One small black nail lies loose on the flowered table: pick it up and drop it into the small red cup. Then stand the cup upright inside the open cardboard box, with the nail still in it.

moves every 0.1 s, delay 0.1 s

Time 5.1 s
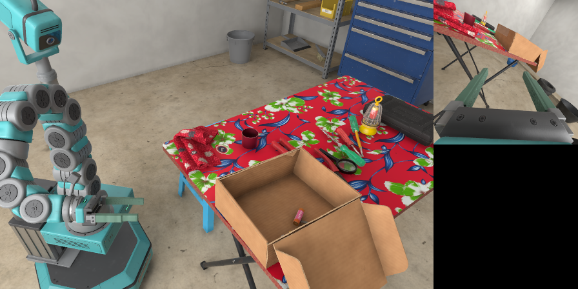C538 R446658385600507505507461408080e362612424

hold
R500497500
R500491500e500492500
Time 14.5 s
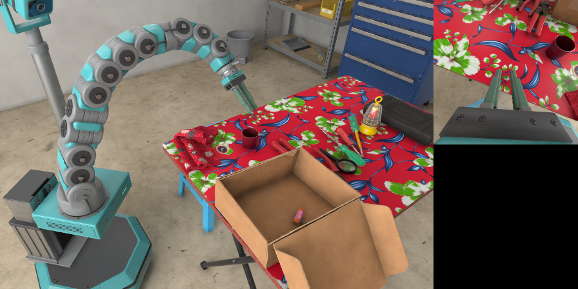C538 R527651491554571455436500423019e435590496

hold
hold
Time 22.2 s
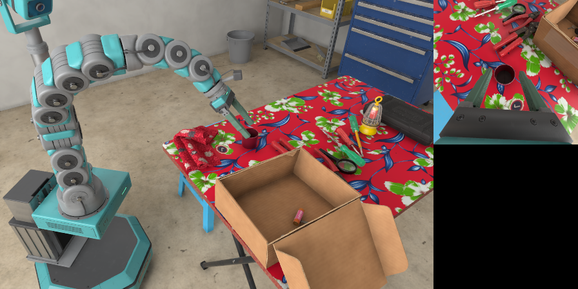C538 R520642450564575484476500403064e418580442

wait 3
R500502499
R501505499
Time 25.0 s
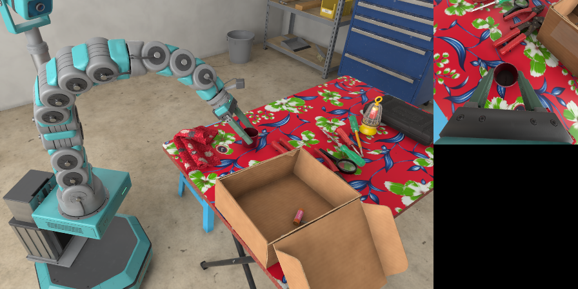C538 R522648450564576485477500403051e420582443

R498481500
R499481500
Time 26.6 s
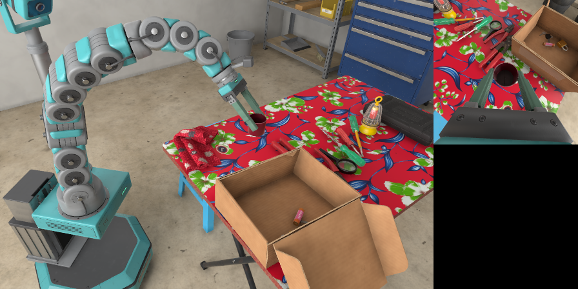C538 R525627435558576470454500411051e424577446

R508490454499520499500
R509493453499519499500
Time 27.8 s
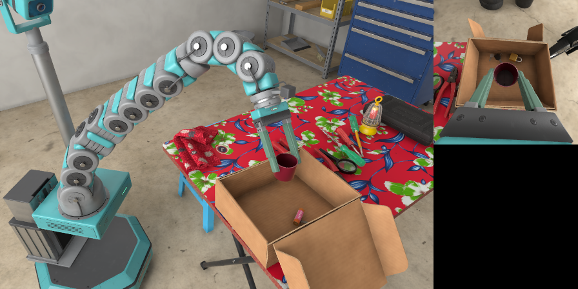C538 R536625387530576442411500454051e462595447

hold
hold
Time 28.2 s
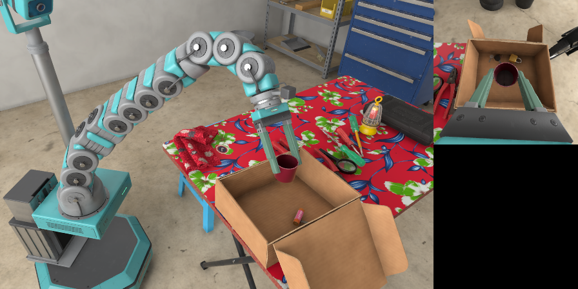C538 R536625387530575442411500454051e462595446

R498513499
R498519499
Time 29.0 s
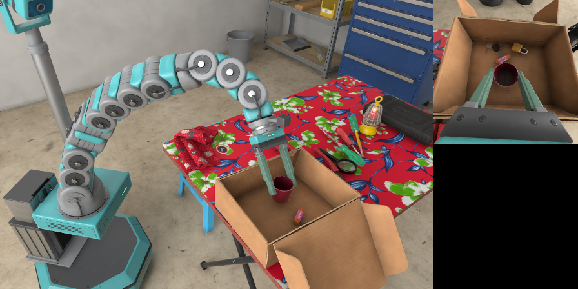C538 R536644387530575441411500454051e455594441

R498510500
R498506499
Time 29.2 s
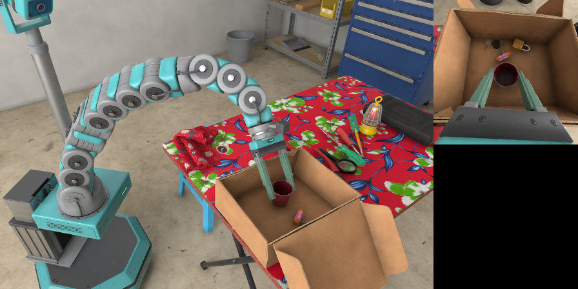C538 R536647387530575442411500454051e455594440

R499503499
hold
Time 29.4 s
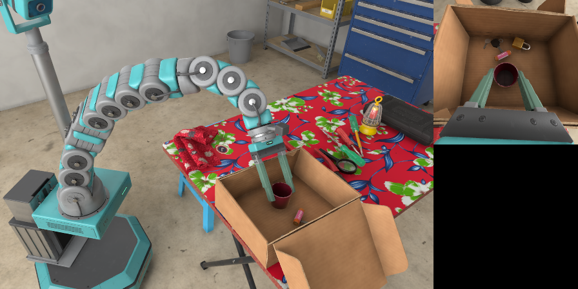C538 R536649387530575442411500454051e455595439

hold
R499499499
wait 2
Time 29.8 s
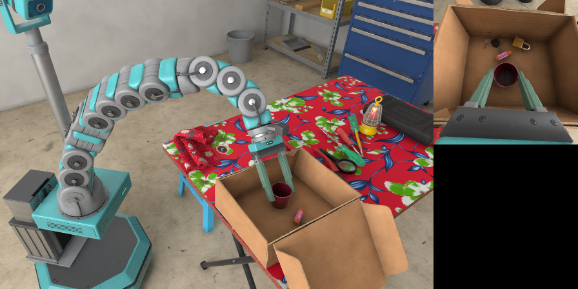C538 R536649387530576442411500454051e455595439

hold
R499499500500500500515
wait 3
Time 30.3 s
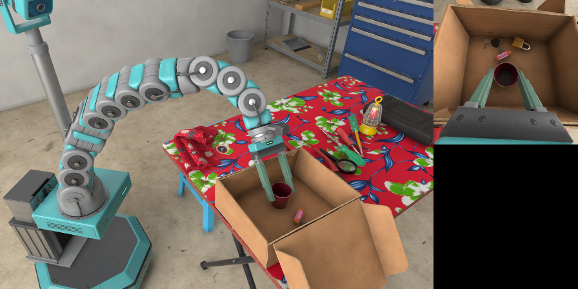C538 R536649387530576442411500454051e455595439

hold
hold
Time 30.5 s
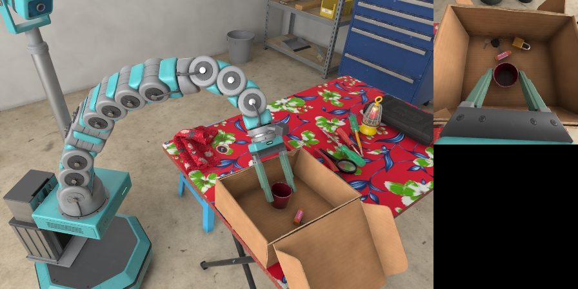C538 R536649387530576442411500454063e455595439

hold
R499495500
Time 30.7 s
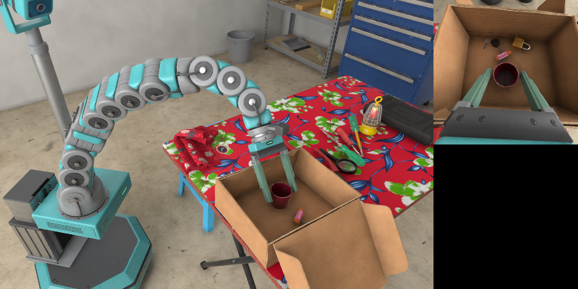C538 R536649387530576442411500454066e455595439

R499490501
R497479504
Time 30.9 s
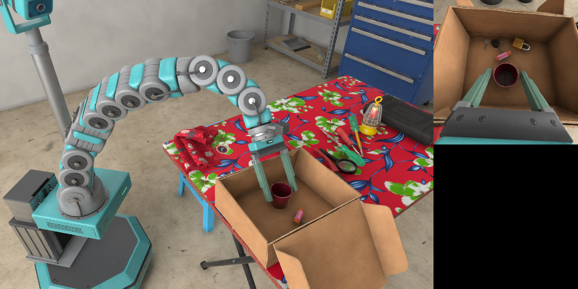C538 R536647387530576442411500454066e455594440

R495468506
R494459509
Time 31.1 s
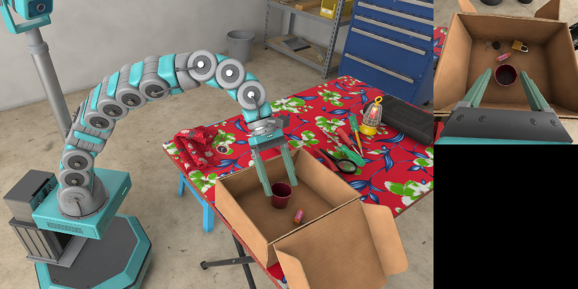C538 R535642389530576442411500454066e454593441

R493456513
R491460516
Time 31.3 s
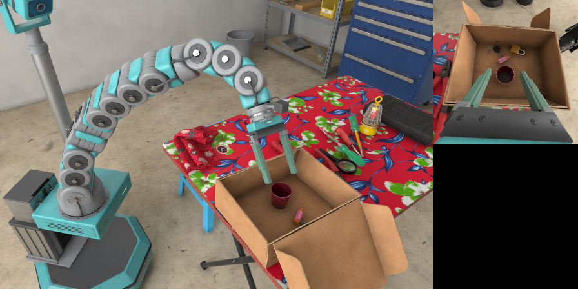C538 R534630392530576442411500454066e454590446

R490469516
R492477514
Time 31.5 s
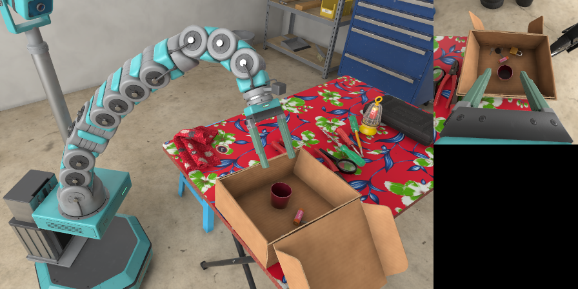C538 R532624395530576442411500454066e454589447

R494484510
R496491505
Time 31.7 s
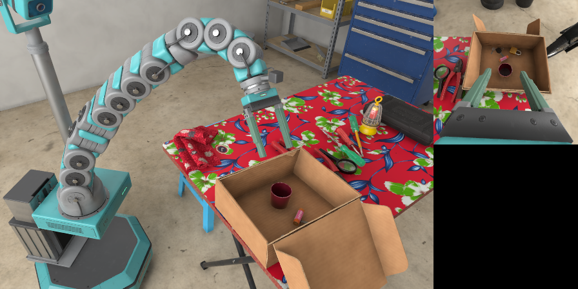C538 R531620398530576442411500454066e453587451

hold
R498499500
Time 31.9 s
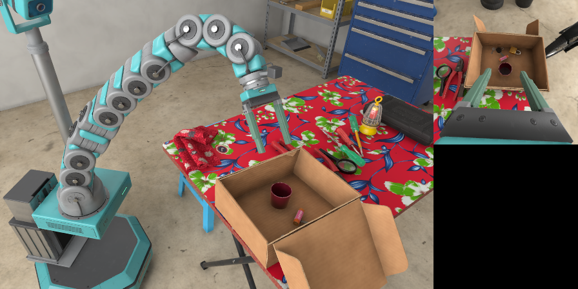C538 R530619399530576442411500454066e454587452

hold
hold
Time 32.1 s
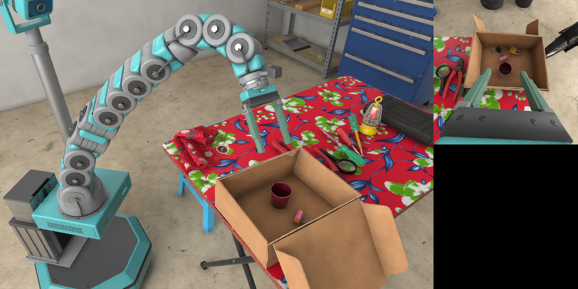C538 R530619399530576442411500454066e453587452

hold
hold
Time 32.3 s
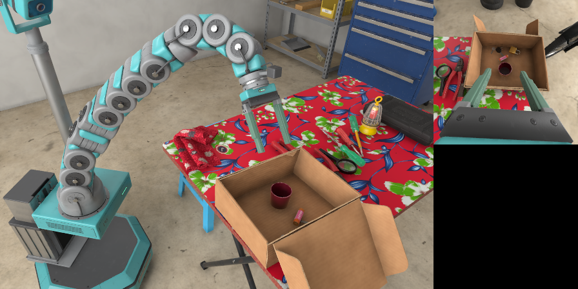C538 R530619399530576442411500454066e453587452

hold
hold
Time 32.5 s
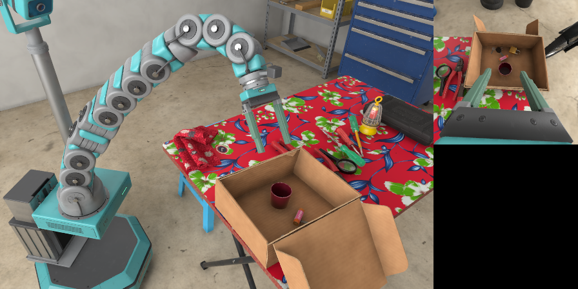C538 R530619399530576442411500454066e453587452

hold
hold
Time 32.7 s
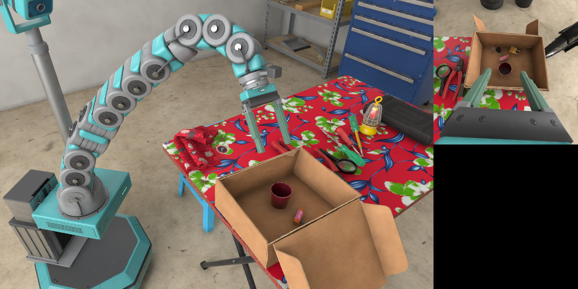C538 R530619399530576442411500454066e453587452

hold
hold
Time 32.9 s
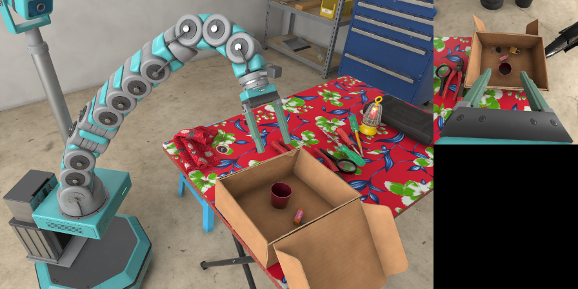C538 R530619399530576442411500454066e453587452

done
